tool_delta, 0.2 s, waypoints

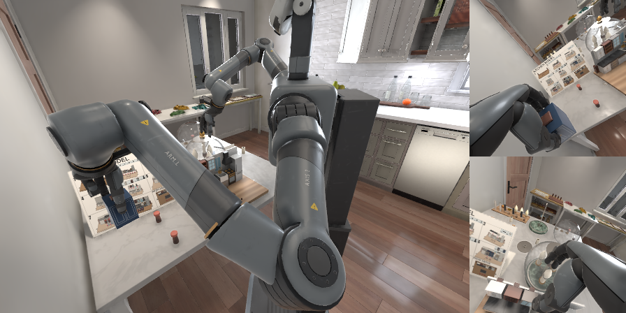R -152 318 901, -16 97 -17, -47 7 88, 67, tips 17 5 124, 27 88 125, 6 89 125, -13 41 66. L -285 280 354, -2 100 0, 70 1 -71, 44, tips 17 -15 124, 26 -76 125, 6 -76 125, -14 -43 56. Base. Camera 1524, -2 45 89, 100 5 0

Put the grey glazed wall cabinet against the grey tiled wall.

R500501500500500501499t500501500i500500500m500500500r500500501 L500500500500500500485t501478496i499511498m500510498r500500500 B500500500
